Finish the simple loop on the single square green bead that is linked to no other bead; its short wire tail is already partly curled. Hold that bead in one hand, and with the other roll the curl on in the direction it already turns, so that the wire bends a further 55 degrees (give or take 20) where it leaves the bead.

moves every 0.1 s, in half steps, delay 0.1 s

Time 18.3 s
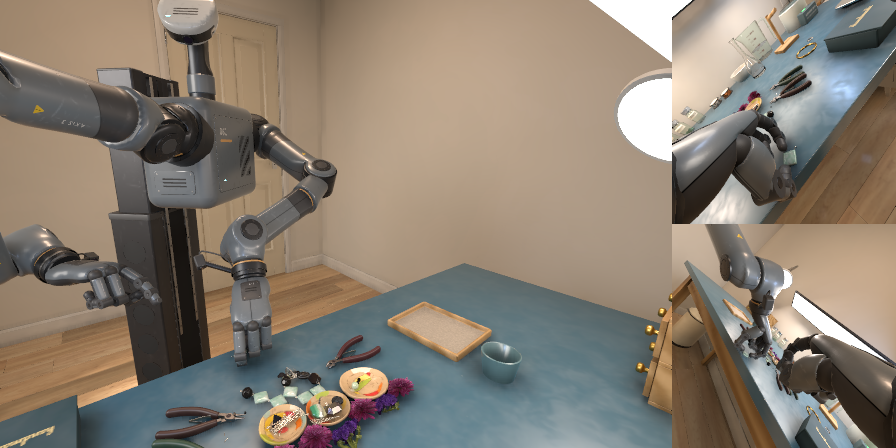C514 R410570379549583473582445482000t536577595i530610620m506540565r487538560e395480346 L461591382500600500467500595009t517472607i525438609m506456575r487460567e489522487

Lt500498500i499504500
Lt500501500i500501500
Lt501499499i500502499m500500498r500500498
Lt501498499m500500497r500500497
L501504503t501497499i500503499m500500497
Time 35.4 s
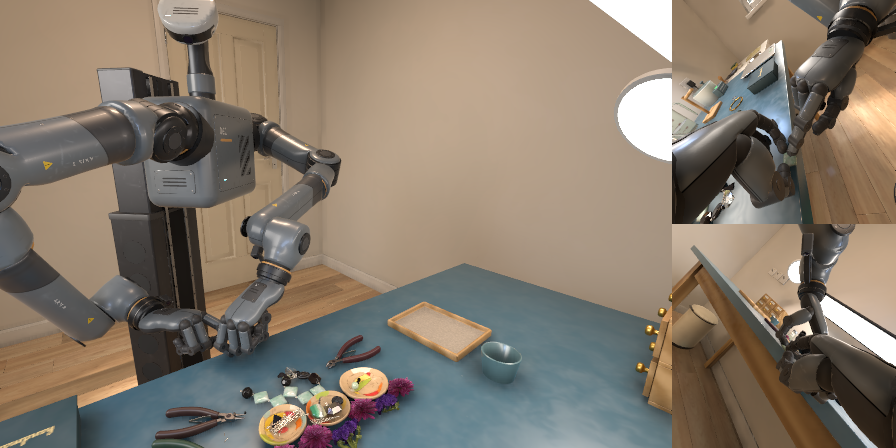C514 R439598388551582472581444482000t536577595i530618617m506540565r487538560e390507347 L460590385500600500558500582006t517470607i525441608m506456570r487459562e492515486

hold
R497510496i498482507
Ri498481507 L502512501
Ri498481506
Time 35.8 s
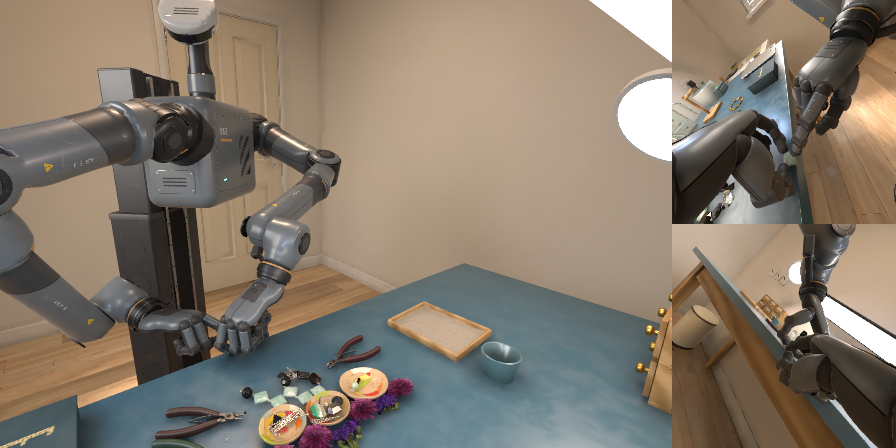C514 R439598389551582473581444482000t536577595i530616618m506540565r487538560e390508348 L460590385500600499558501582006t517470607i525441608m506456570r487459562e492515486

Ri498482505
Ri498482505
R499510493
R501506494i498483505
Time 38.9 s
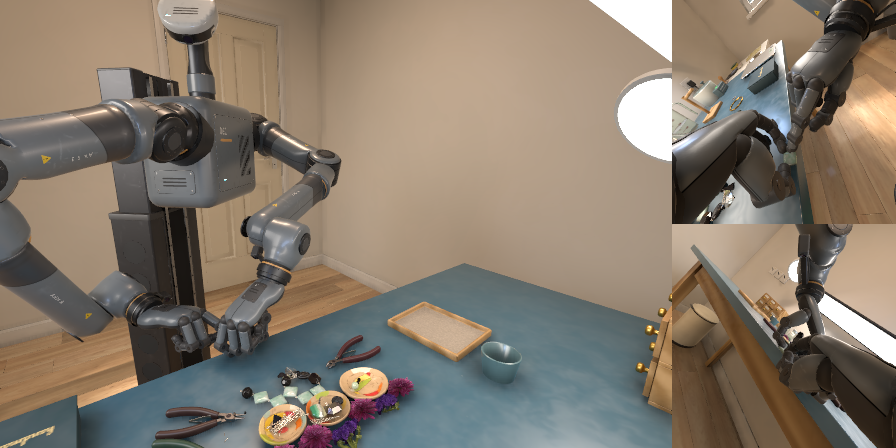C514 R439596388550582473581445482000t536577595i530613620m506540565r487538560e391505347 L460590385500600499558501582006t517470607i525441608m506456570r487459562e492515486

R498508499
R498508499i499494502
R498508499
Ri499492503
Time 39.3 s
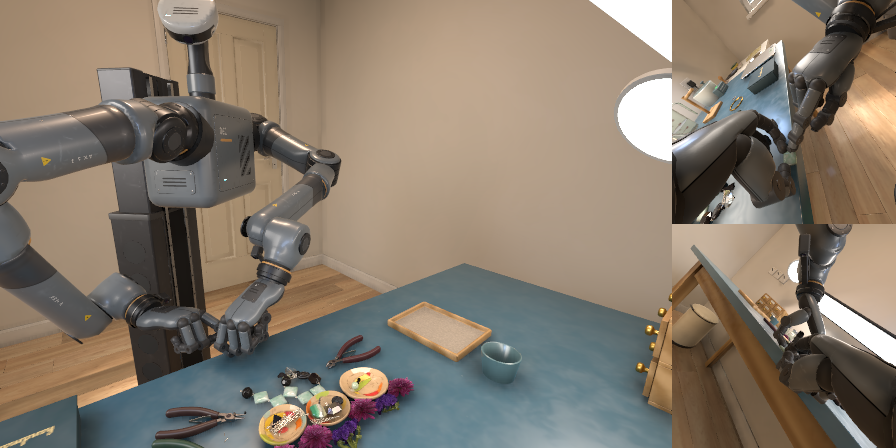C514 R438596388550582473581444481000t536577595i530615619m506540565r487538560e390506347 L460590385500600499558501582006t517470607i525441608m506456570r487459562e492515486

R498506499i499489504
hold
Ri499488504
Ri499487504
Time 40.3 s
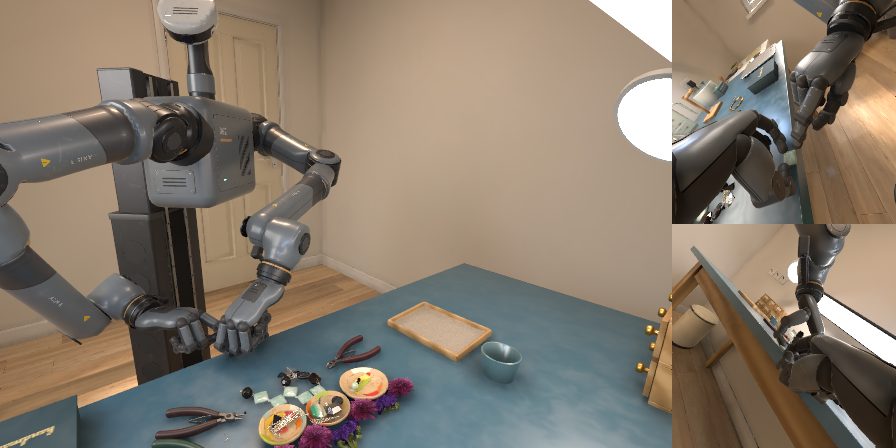C514 R438597388551582473581444481000t536577595i529609621m506540565r487538560e390506347 L460590385500600499558501582006t517470607i525441608m506456570r487459562e492515486

R496494498
R494488499i500495502
R492482498i500496501
R493480497i500501500
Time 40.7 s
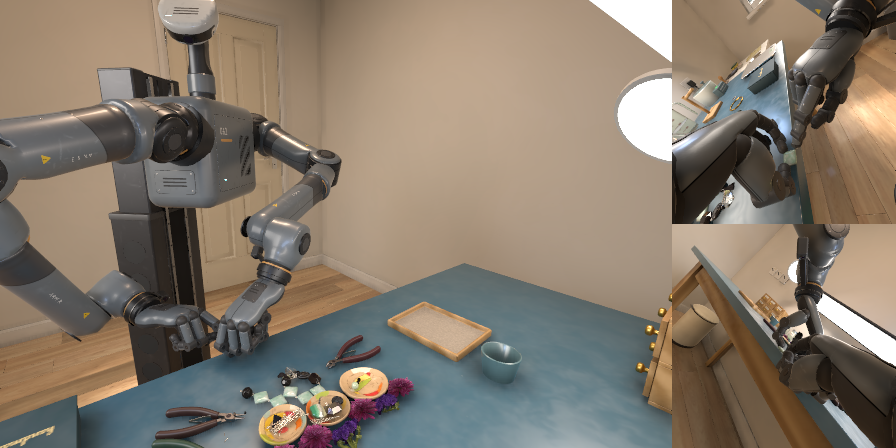C514 R438595388549583473582445482000t536577595i529605623m506540565r487538560e390504347 L460590385500600500558501582006t517470607i525441608m506456570r487459562e492515486

R498488499i501506498
R500496500i501506498
hold
Ri500502499
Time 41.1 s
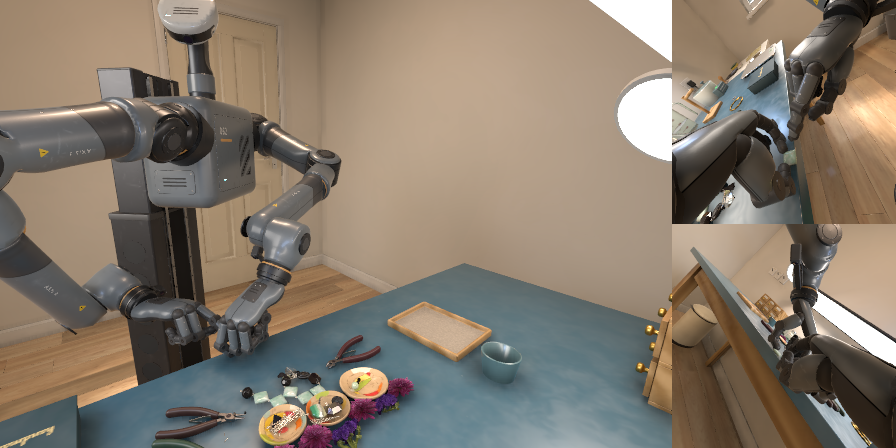C514 R436592388549583473582445482000t536577595i529609621m506540565r487538560e391501346 L460590384500600500558501582006t517470607i525441608m506456570r487459562e492515486

hold
hold
R512506499
R520510496
R520512496
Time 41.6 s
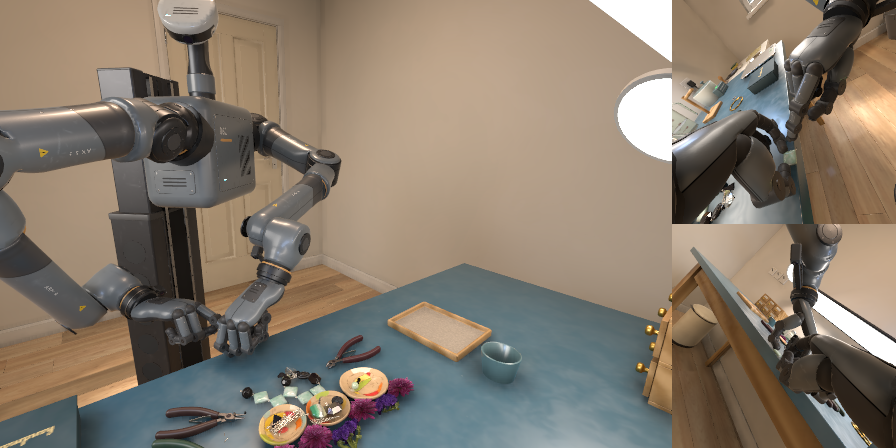C514 R437592388549583473582445482000t536577595i530610621m506540565r487538560e391502346 L460590385500600500558501582006t517470607i525441608m506456570r487459562e492515486

R512512497
R503510499
R498508499
R497508501
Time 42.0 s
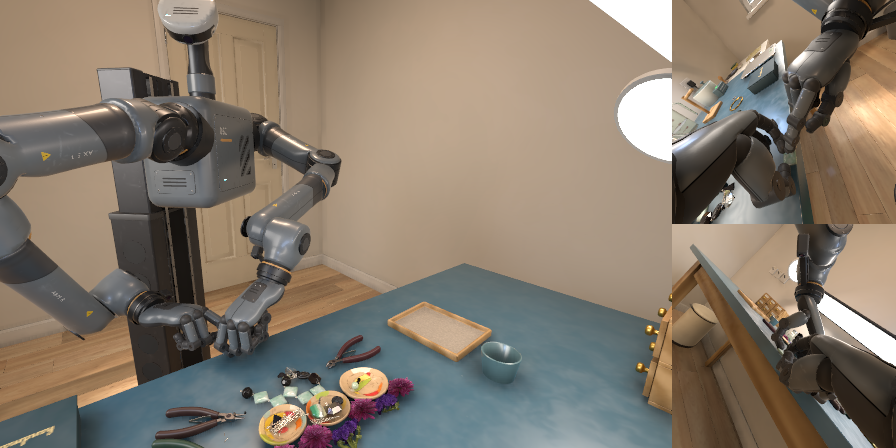C514 R440595387549583473582445482000t536577595i530610621m506540565r487538560e391504347 L460590384500600500558501582006t517470607i525441608m506456570r487459562e492515486

R497508501
R498506499
hold
Ri500497502
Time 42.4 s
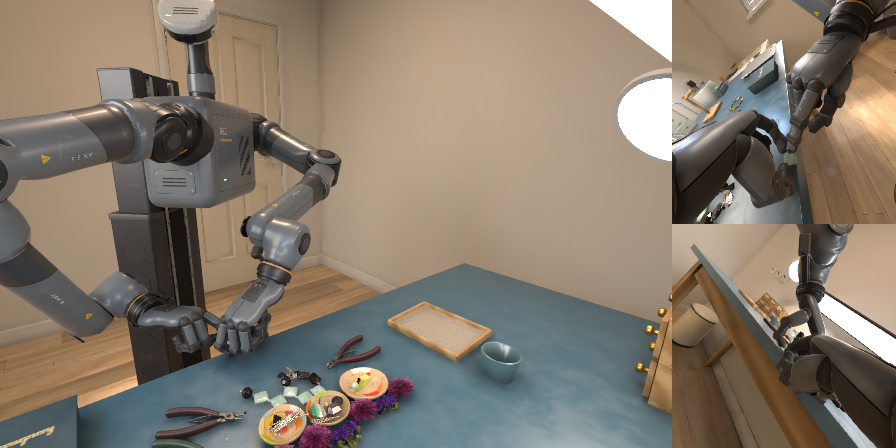C514 R439596387549582473581445482000t536577595i530613619m506540565r487538560e391505347 L460590385500600500558501582006t517470607i525441608m506456570r487459562e492515486

Ri500496502
Ri499495502
hold
Ri499495502
hold
Ri499494502
Ri499495502
Ri499494502
Ri499494502
hold
Ri499493502
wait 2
R498506499i499493502
hold
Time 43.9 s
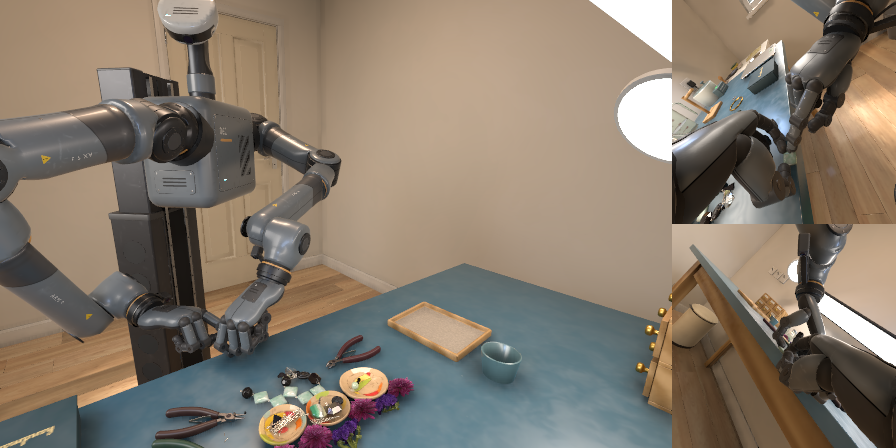C514 R439596387550582473581445481000t536577595i530611620m506540565r487538560e391505347 L460590385500600499558501582006t517470607i525441608m506456570r487459562e492515486

R497508501
Ri499492503
hold
Ri499492503
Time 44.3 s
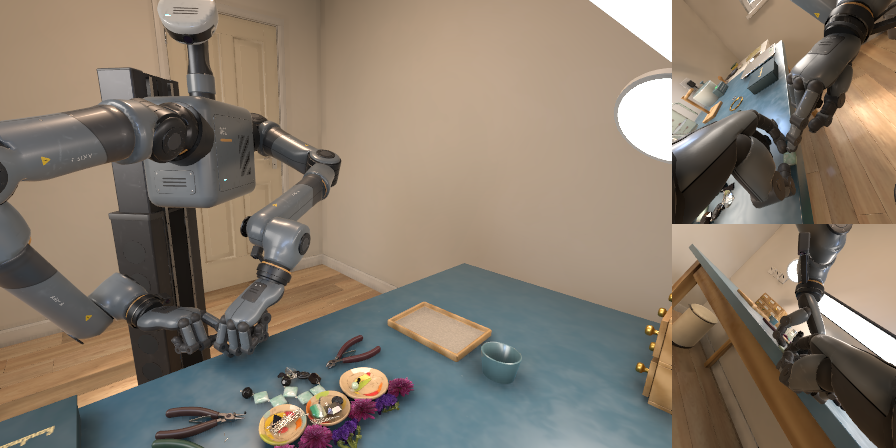C514 R439596387550582472581444481000t536577595i530612619m506540565r487538560e390505347 L460590385500600500558501582006t517470607i525441608m506456570r487459562e492515486

Ri499491504
Ri499490504
Ri499489504
hold
Lt500495498
Ri499489504
Ri499488504
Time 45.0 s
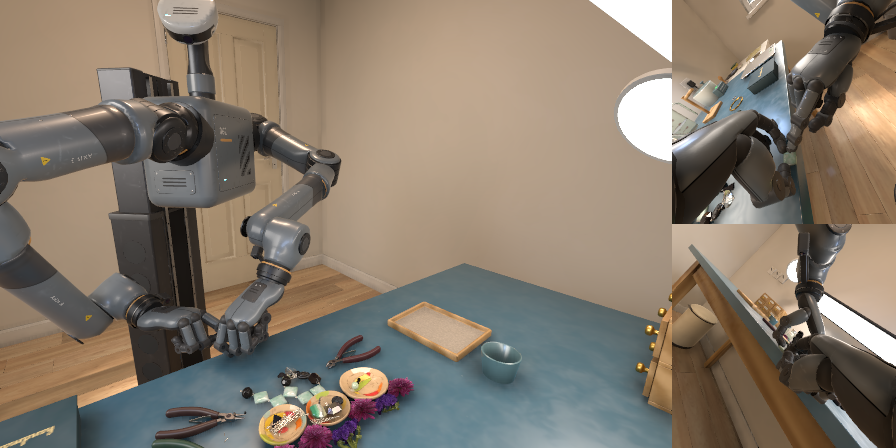C514 R439596387550582472581444481000t536577595i530612620m506540565r487538560e390505347 L460590385500600500558501582006t517470607i525441608m506456570r487459562e492515486

R499506502
hold
hold
Ri499490503
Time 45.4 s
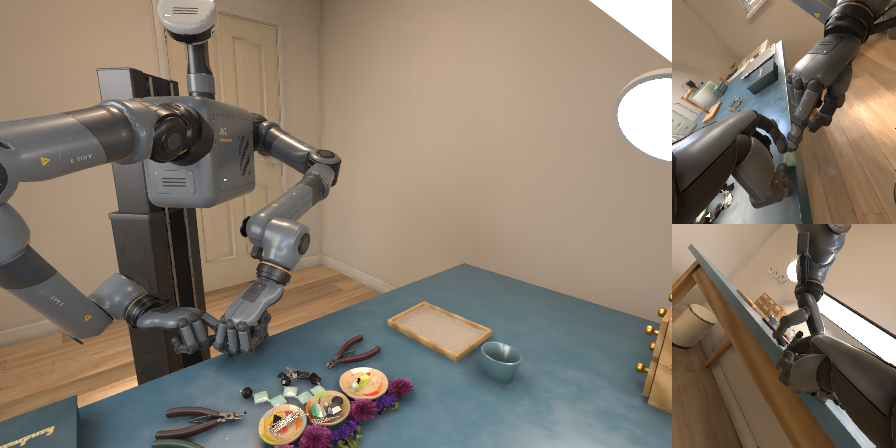C514 R439596387550582472581444481000t536577595i530610621m506540565r487538560e390506347 L459591385500600500558501582005t515470606i525441608m506456570r487459562e492515486

hold
hold
R500504500
R503502499i499490502
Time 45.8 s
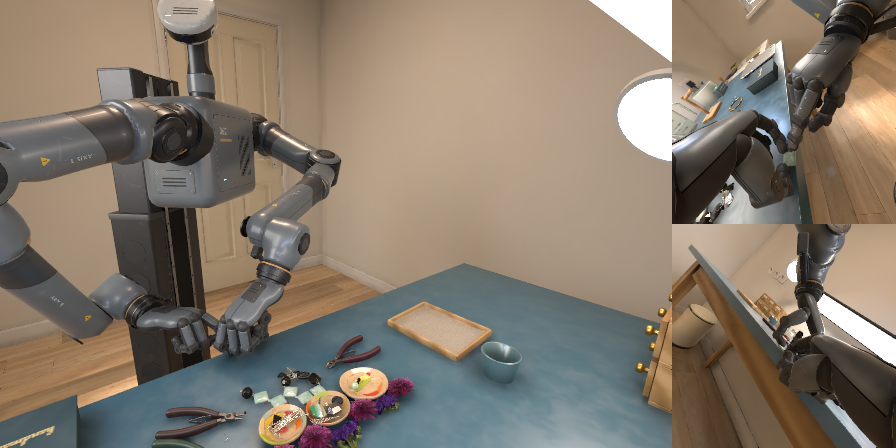C514 R439596388550582472581444481000t536577595i529610621m506540565r487538560e390506347 L459591385500600500558501582005t515470606i525441608m506456570r487459562e492515486

R503500499
R505498498i499492502
R505498498i499492502 Lt503496499
R505496498
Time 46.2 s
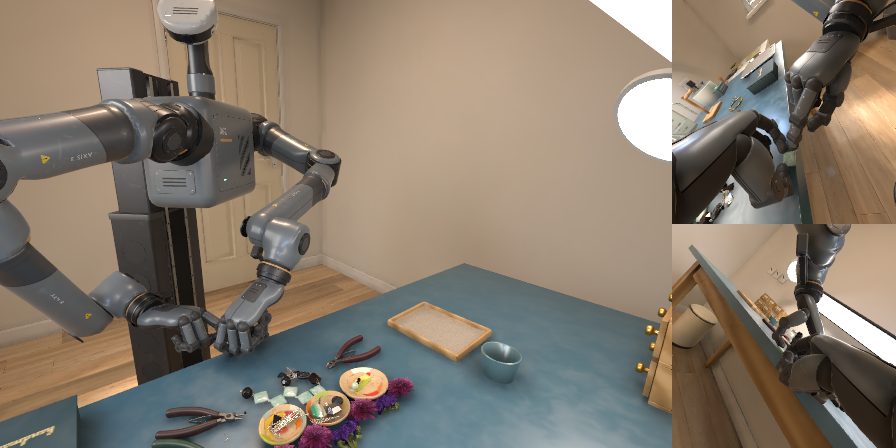C514 R439595387550582473581444481000t536577595i529605622m506540565r487538560e390505347 L460591385500600500558501582005t515470606i525441608m506456570r487459562e492515486

R503492499i500495501
R498490499
R491488500i500499500
R485488499i501506499
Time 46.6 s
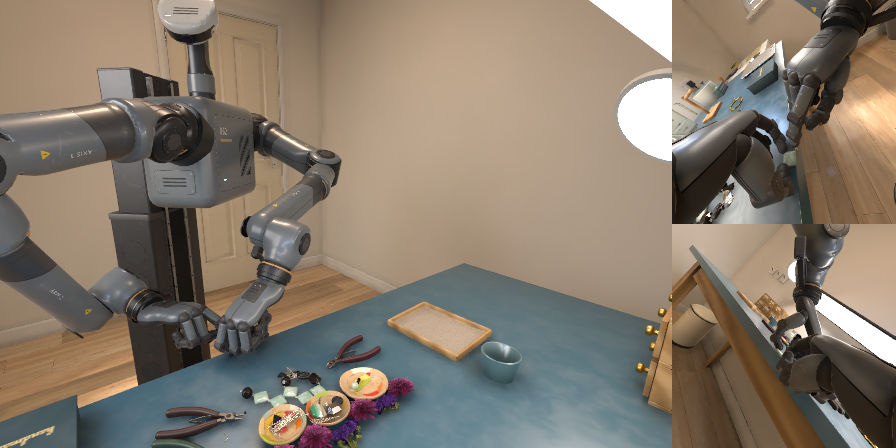C514 R439593388549583473582445481000t536577595i529600623m506540565r487538560e391502346 L460590385500600500558501582005t516470607i525441608m506456570r487459562e492515486

R487494500i501507498
R491498500i501507498
Ri501505499
hold
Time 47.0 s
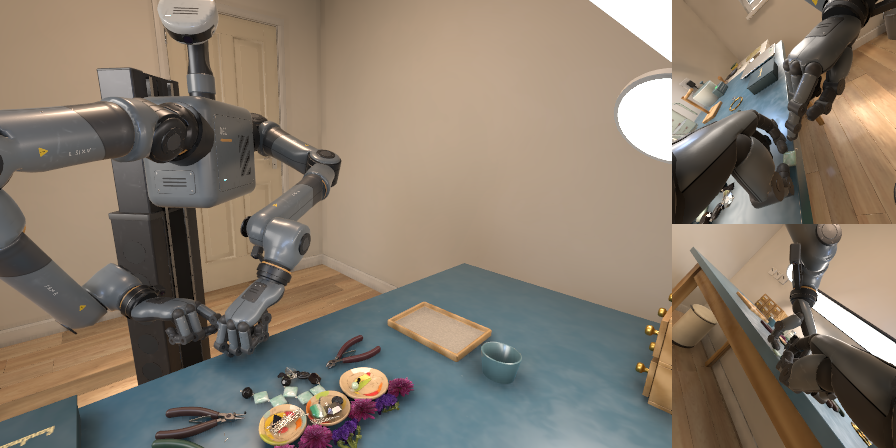C514 R436592388549583473582445482000t536577595i529607621m506540565r487538560e391501346 L460590385500600500558501582005t516470607i525441608m506456570r487459562e492515486

hold
R509508500
R517514501
R517514501
R512512499
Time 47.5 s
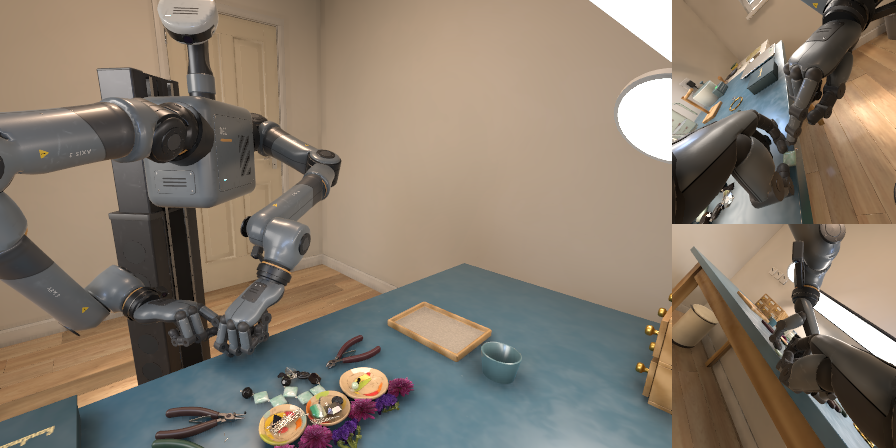C514 R438593388549583473582445482000t536577595i530610621m506540565r487538560e391503347 L460590385500600500558501582005t516470607i525441608m506456570r487459562e492515486

R505510498e507510499
R501508498
R498508499
hold
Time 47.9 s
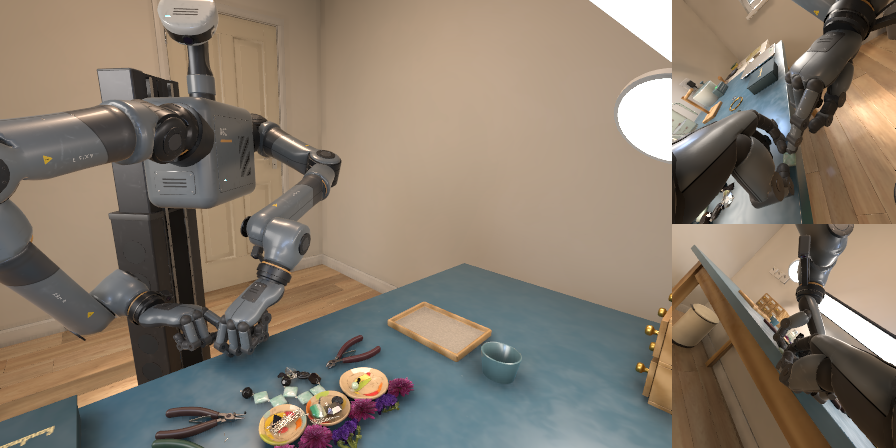C514 R440595388549583473582445482000t536577595i530611620m506540565r487538560e391505347 L460590385500600500558501582005t516470607i525441608m506456570r487459562e492516486

R498506499i500499500
hold
Ri500497501
Ri499495502
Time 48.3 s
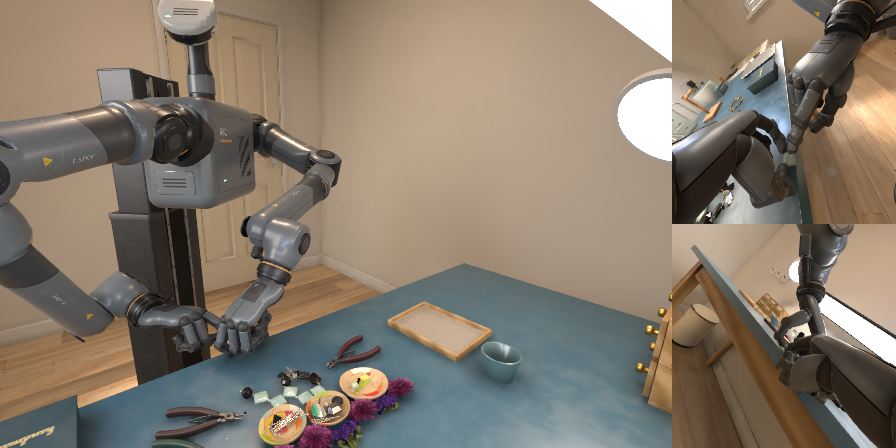C514 R439596388550582473581445482000t536577595i530613619m506540565r487538560e391505347 L460590385500600500558501582005t516470607i525441608m506456570r487459562e492516486

Ri499494502
hold
Ri499493502
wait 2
Ri499494503
hold
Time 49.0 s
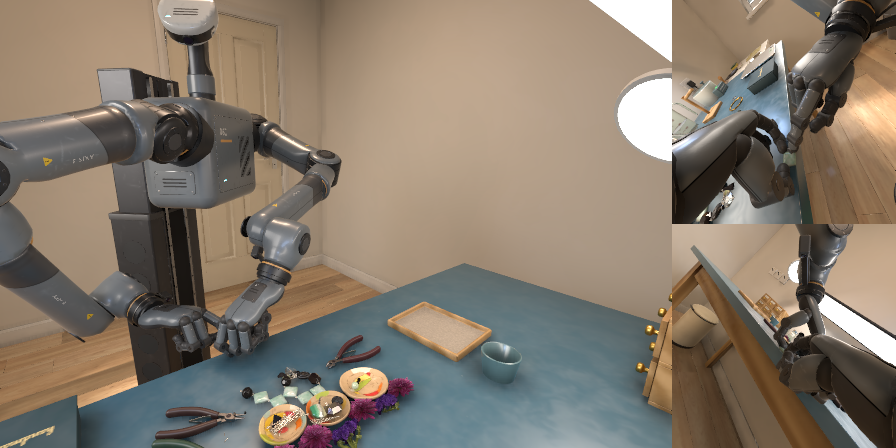C514 R439596388550582473581445482000t536577595i530612619m506540565r487538560e391505347 L460590385500600499558501582005t516470607i525441608m506456570r487459562e492516486

Ri499493503
Ri499492503
hold
Ri499492503
R498506499i499492503
R498508499i499491503
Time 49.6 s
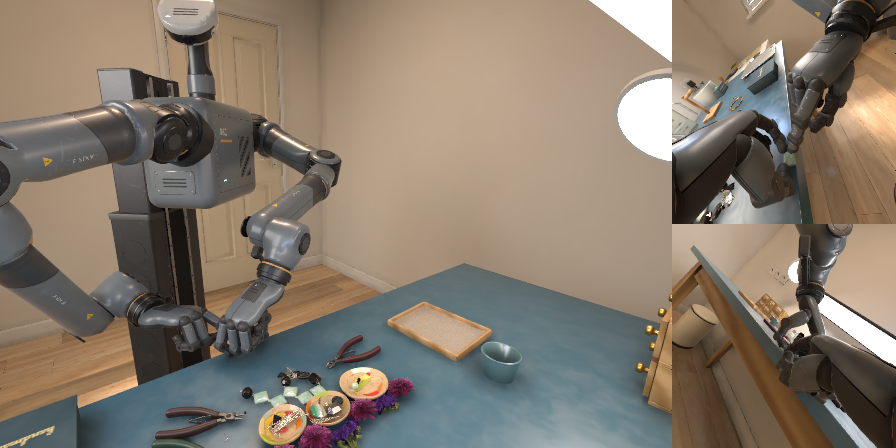C514 R439596388550582473581444482000t536577595i530611620m506540565r487538560e391506347 L460590385500600499558501582005t517470607i525440608m506456570r487459562e492516486

R499510497
R499510497
L502512501
Ri499491503
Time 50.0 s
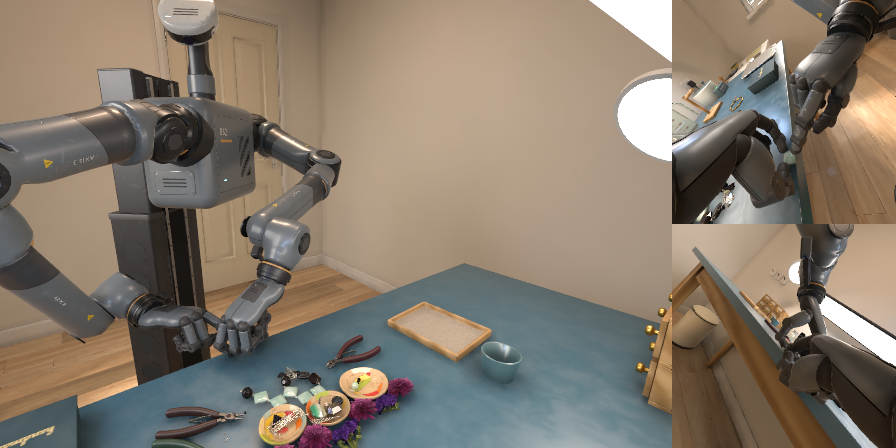C514 R439597389550582473581444482000t536577595i530610621m506540565r487538560e391506347 L460590385500600499557501582005t517470606i525440609m506456570r487459562e492516486

hold
hold
hold
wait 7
Lt501496500i499505499
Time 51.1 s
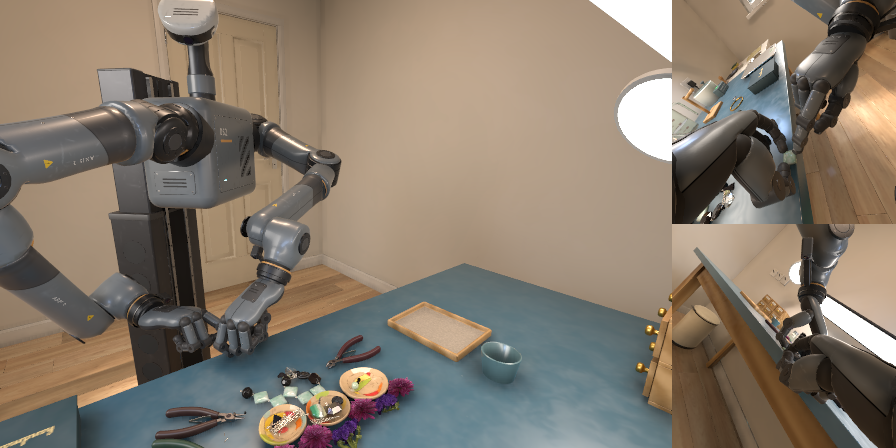C514 R439597389550582473581444483000t536577595i530610621m506540565r487538560e391506347 L460590385500600499557501582006t518470606i525440608m506456570r487459562e492516486

hold
hold
R503502495
R504500497
